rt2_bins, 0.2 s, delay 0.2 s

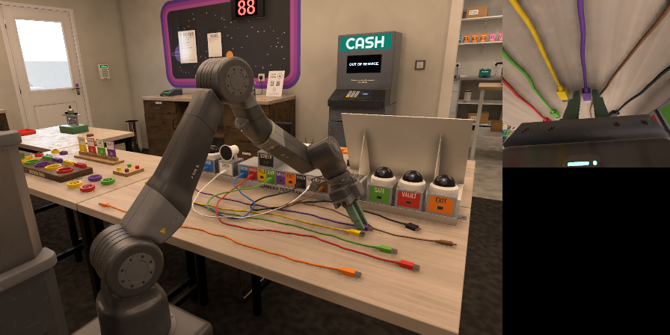R 576 -336 16, -1 -50 -87, 100 -1 0, 22. Base. Camera -304 -561 453, 80 53 -29, 55 -84 -3

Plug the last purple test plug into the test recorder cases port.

0 128 128 133 128 128 128 255 128 128 128
